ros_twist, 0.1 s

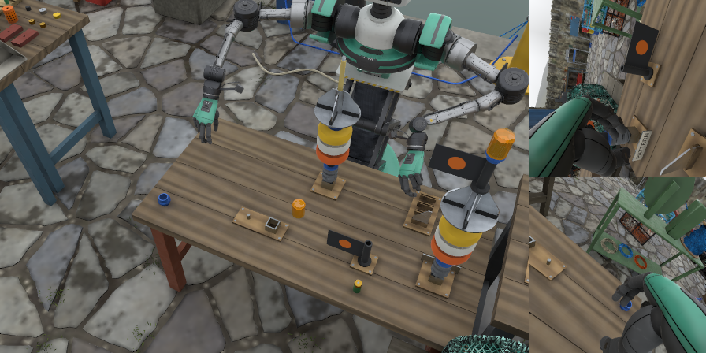R 612 -420 251, 0 0 -100, 100 9 0, 54, tips 15 12 125, 24 81 125, 6 82 126, -10 40 66, -22 39 59. L 513 317 202, 18 53 -83, -96 29 -1, 18, tips 15 -30 124, 23 -63 126, 7 -63 125, -10 -40 66, -21 -39 60. Base. Camera 1692 352 1523, -58 -30 -76, -44 90 -2

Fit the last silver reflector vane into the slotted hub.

right_twist: {linear: {x: 0.000, y: 0.000, z: 0.000}, angular: {x: 0.00, y: 0.00, z: 0.00}}
right_gripper: {position: 0.054}
right_thumb: {thumb_x: 0.000, thumb_y: 0.000, thumb_z: 0.000}
right_index: {index_x: 0.000, index_y: 0.000, index_z: 0.000}
right_middle: {middle_x: 0.000, middle_y: 0.000, middle_z: 0.000}
right_ring: {ring_x: 0.000, ring_y: 0.000, ring_z: 0.000}
right_little: {little_x: 0.000, little_y: 0.000, little_z: 0.000}
left_twist: {linear: {x: -0.058, y: 0.118, z: -0.157}, angular: {x: 0.03, y: 0.05, z: 0.69}}
left_gripper: {position: 0.019}
left_thumb: {thumb_x: 0.000, thumb_y: 0.000, thumb_z: 0.000}
left_index: {index_x: 0.000, index_y: 0.000, index_z: 0.000}
left_middle: {middle_x: 0.000, middle_y: 0.000, middle_z: 0.000}
left_ring: {ring_x: 0.000, ring_y: 0.000, ring_z: 0.000}
left_little: {little_x: 0.000, little_y: 0.000, little_z: 0.000}
cmd_vel: {linear: {x: 0.000, y: 0.000}, angular: {z: 0.00}}
